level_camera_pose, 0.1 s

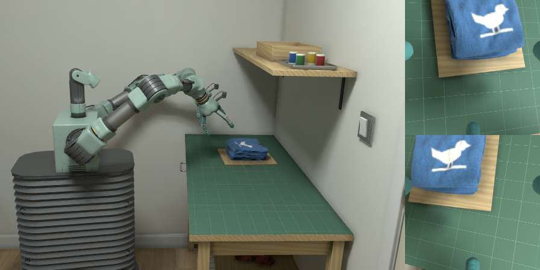R 99 468 1814, 55 79 28, -20 45 -87, 130, tips 0 -73 146, 63 36 147, -63 37 146. L 77 470 1999, 60 79 -16, 38 -45 -81, 130, tips 0 73 147, 63 -36 147, -63 -36 147. Base. Camera 672, 1 28 96, 100 -3 0
R525617703555579528480545413130t500500500i500500500m500500500 L519617750560579484538455419130t500500500i500500500m500500500 B500500500

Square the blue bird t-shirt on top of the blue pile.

done
